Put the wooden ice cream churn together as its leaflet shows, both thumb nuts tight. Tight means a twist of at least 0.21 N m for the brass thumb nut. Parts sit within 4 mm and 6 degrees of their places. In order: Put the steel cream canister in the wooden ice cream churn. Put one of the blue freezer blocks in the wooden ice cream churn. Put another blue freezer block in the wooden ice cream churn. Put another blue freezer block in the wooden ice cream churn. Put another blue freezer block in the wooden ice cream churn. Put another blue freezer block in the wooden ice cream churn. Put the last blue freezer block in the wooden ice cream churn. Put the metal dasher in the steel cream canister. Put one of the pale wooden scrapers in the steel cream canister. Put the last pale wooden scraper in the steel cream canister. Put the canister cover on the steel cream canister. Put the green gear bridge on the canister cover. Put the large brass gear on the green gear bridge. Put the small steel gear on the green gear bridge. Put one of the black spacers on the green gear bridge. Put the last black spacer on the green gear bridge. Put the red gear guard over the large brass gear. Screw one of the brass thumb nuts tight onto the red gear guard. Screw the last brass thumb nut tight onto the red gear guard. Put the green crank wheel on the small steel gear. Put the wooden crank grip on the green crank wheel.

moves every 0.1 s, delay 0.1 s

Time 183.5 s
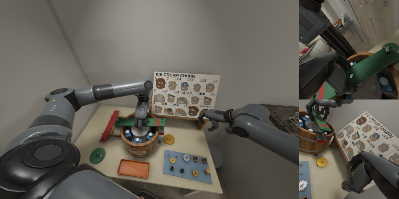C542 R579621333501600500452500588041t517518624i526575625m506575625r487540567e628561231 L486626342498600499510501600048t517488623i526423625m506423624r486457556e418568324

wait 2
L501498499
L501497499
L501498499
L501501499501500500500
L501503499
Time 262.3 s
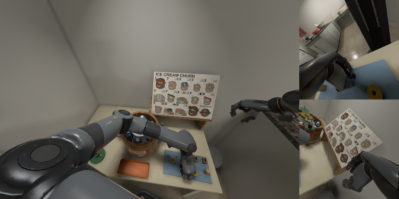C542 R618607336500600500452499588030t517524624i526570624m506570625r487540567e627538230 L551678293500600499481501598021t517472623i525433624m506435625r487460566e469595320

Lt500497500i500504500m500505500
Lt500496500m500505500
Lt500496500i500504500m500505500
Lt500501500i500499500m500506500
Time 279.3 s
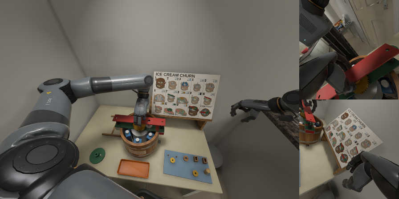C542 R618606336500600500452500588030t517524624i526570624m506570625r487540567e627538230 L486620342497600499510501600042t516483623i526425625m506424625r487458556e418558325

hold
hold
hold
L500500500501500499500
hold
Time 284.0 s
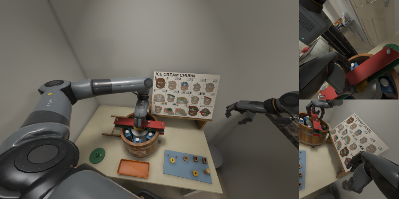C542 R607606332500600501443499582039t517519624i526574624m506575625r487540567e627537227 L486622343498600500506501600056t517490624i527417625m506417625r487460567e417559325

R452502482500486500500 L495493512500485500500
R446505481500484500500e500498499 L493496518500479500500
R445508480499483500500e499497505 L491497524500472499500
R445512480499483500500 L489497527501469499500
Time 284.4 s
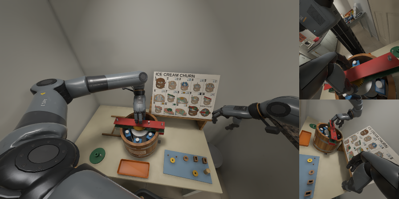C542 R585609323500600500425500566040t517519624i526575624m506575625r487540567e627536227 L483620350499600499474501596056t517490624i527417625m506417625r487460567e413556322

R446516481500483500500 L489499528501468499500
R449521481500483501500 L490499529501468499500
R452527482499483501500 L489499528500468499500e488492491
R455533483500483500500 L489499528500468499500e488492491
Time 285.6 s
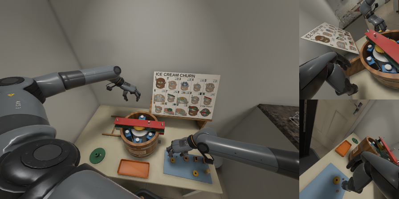C542 R539662306500600500400500504040t517519624i526575624m506575625r487540567e618566257 L468619388502600500402502480056t517490624i527417625m506417625r487460567e401548312

R498534499500495500500 L490500527501468500500
R500520499 L490500525501470500500
R501508500 L491500521501474499500
R500501500501500500500 L494501516501480499500
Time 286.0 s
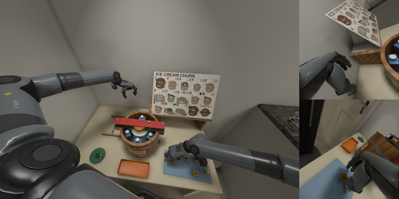C542 R538673306500600499400500499040t517519624i526575624m506575625r487540567e615573259 L463619399502600501421502439056t517490624i527417625m506417625r487460567e400547311

L497503510501487500500
L499503505500494501500
L500502502500498501500
hold
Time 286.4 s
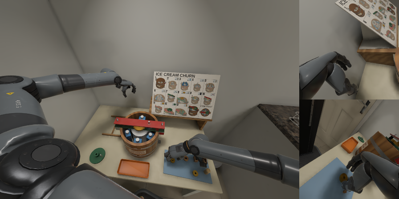C542 R538673306500600500400500499040t517519624i526575624m506575625r487540567e615573259 L462620403502600501429502429056t517490624i527417625m506417625r487460567e401548311

hold
hold
R500509500
R500517501
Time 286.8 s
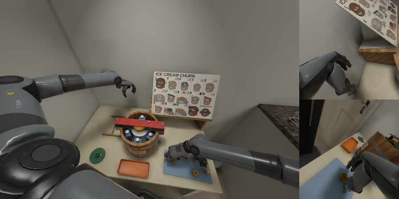C542 R538674306500600500400500499040t517519624i526575624m506575625r487540567e614574259 L462620403501600502429502429056t517490624i527417625m506417625r487460567e401548311

R500518501499500500500
R501514501t500503500i500498500m500497500
R500507500t500506500i500496500m500495500
R500502499m500495500
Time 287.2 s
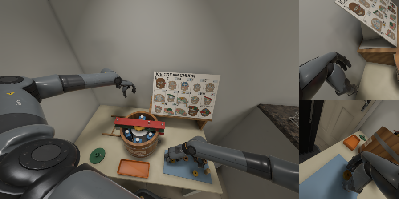C542 R538680306500600499400500499035t517521624i526573624m506573625r487540567e612578259 L462620403501600502429502429056t517490624i527417625m506417625r487460567e401548311

Rt500505500i500496500m500495500
Rt500504500i500496500m500495500
Rt500504500i500496500m500495500
Rt500504500i500496500m500495500
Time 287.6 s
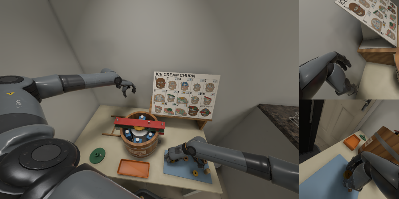C542 R538680306500600499400500499025t517526624i525568624m506567625r487540567e612578259 L462620403501600502429502429056t517490624i527417625m506417625r487460567e401548311

Rt500499500i500496500m500500499
Rt500503499i500499500m500498499
Rt501510497i500497499m500495498r500500498
Rt501515496i500496499m500493498r500500497
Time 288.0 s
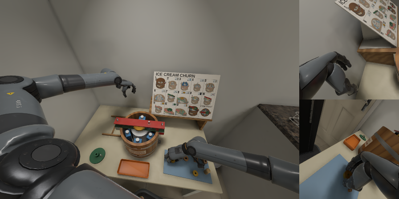C542 R539680306500600499400500499024t517526623i525567625m506566625r487540566e612578259 L462620403501600502429502429056t517490624i527417625m506417625r487460567e401548311

Rt501511497i500496499m500494498
Rr500500497
Ri500495499r500500497
R500499500t500510498m500494498
R500493500r500500497
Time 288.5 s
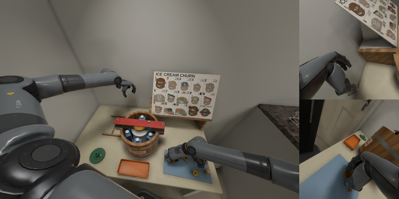C542 R539680306500600499400500499022t517528623i525567625m506566625r487540561e612578259 L462620403501600502429502429056t517490624i527417625m506417625r487460567e401548311

R500486500
R500476500500502500500e508483498
R500467500500504500500t501512497m500493498r500501497e511476496
R500455500500506500500t501513496i500494498e513471493
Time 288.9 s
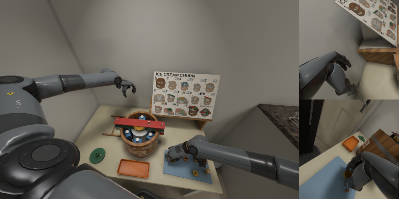C542 R538672306500600500400500501022t517528623i525567625m506566625r487540559e615571258 L462620403501600502429502429056t517490624i527417625m506417625r487460567e401548311

R500446500500507501500t501515496i500493498m500492497e515467488
R500441500500508501500r500501499e513465487
R499440501500508500500r500502499
R497441503500510500500
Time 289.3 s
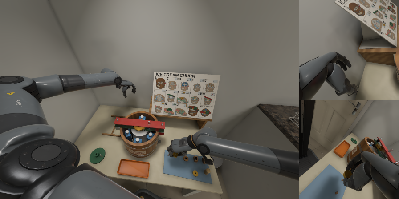C542 R538648306500600500401499513022t517528623i525566624m506566625r487542557e622556252 L462620403501600502429502429056t517490624i527417625m506417625r487460567e401548311

R495443507499512500500
R493449512499514500500
R491457516500517501500e499480499
R488470519500518501500e496487506
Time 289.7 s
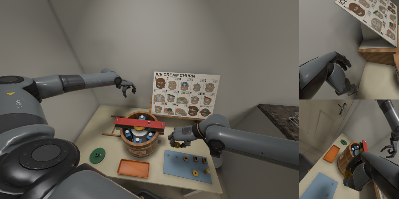C542 R536624310500600500405500532022t517528623i525566624m506566625r486543556e623546249 L462620403501600502429502429056t517490624i527417625m506417625r487460567e401548311

R487482521500517500500 Le500496499
R485491526500519500500
R482497531500522501500
R480500534500524501500 L500501499500500500500
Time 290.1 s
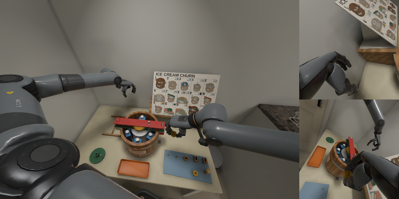C542 R530617321500600500418500558022t517528623i525566624m506566625r486543556e619547258 L462620403501600502429502429056t517490624i527417625m506417625r487460567e401547312

R479500535501525500500 L500500500
R481500531501522500500 L500500500
R485501524501518501500
R491503515501511501500
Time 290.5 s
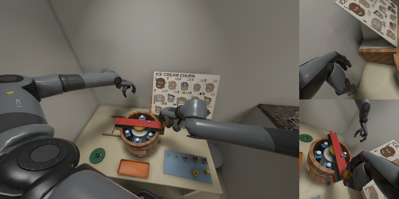C542 R521617335499600500443500582022t517528623i525566624m506566625r486543556e611555268 L462620403501600502429502429056t517490624i527417625m506417625r487460567e401547311

R496505507501505500500
R500505502
hold
R500500500
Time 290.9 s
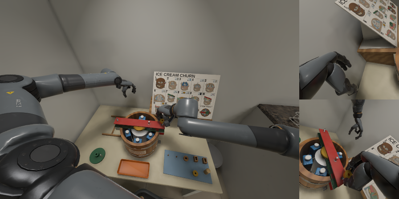C542 R519619338499600501449499586022t517528623i525566624m506566625r486543556e609557270 L462620403501600502429502429056t517490624i527417625m506417625r487460567e401547311

hold
hold
R500500500501501499500
R500501500
R500503499
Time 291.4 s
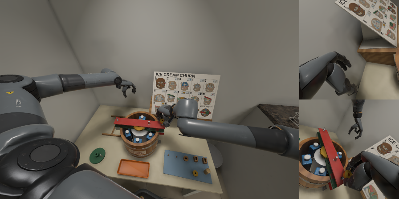C542 R519619338500600502450499586022t517528623i525566624m506566625r486543556e609557270 L462620403501600502429502429056t517490624i527417625m506417625r487460567e401547311

R500505499
R500506500
R500505500
R500505499
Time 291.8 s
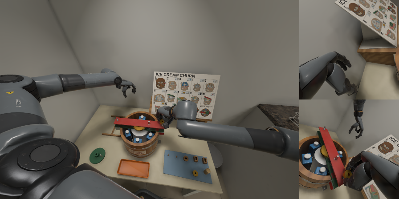C542 R519621338500600502450499587022t517528623i525566624m506566624r486543556e609559270 L462620403501600502429502429056t517490624i527417625m506417625r487460567e401547311

R500506499
R500506500
R500505500
R500505500
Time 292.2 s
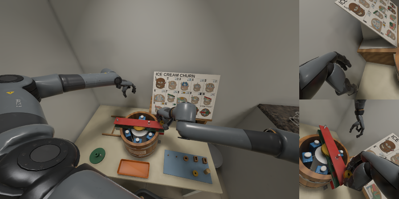C542 R519624338500600502450499587022t517528623i525566624m506566624r486543556e609561270 L462620403501600502429502429056t517490624i527417625m506417625r487460567e401547311

R500505500
R500505500
R500507500
R500499500
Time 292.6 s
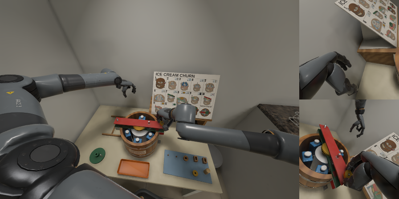C542 R519625339500600502450498586022t516528623i525566624m506565624r486543556e609562271 L462620403501600502429502429056t517490624i527417625m506417625r487460567e401547312

hold
hold
hold
hold
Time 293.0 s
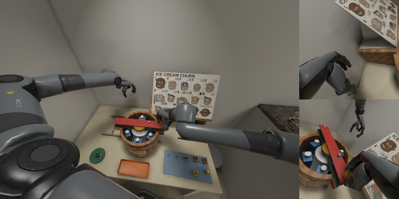C542 R519624338500600502450499587022t516528623i525566624m506566624r486543556e609561270 L462620403501600502429502429056t517490624i527417625m506417625r487460567e401547311

hold
R500500500499522500500t503524492i499489497m500488496r500499501
R500500501499544501500t505535485i499483494m500483492
R500500501500551501500t505536485m500482492e474521518
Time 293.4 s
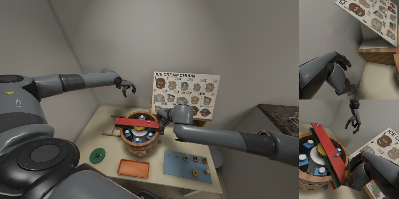C542 R519624338500600500480500598021t516528623i525566624m506565624r486543557e605567272 L462620403501600502429502429056t517490624i527417625m506417625r487460567e401547311

R500499501500553500500t505536484i499482494m500482492
R500499501500553499500
R500500501500549499500t504528490i499486496m500486495e460518520
R500499500500531499500t501510498i500495499m500495499
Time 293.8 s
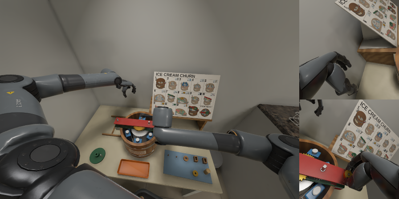C542 R520624338500600500554500584020t516529623i525565624m506565624r486542557e590575281 L462620403501600502429502429056t517490624i527417625m506417625r487460567e401547311

Rt500499500i500501500m500501500
Rt500499500i500501500
R501500499500500500500t500499499i500502499m500502499
Rt500498500i500502500m500502500
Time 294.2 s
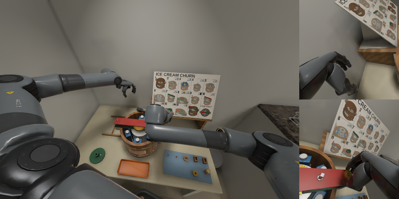C542 R519624338501600500562499578025t516526623i525568624m506567624r486542557e587576282 L462620403501600502429502429056t517490624i527417625m506417625r487460567e401547311

Rt500498500i500503500m500503500
Rt500498500i500503500
R498500501t500498500i500502500
R487500508500497500500i500499500r500499504
